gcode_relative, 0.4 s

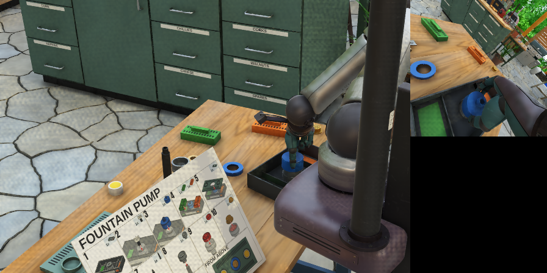R 386 -243 70, 1 1 -100, 58 -81 0, 51, tips 14 13 124, 24 79 125, 6 79 125, -9 33 67, -19 35 61. Base. Camera -493 985 1017, 61 -61 -50, -73 -68 -4

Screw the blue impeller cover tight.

G91 G1 X0.8 Y0.4 Z-0.6 A0.1 B0.1 C-45.4 S36.3
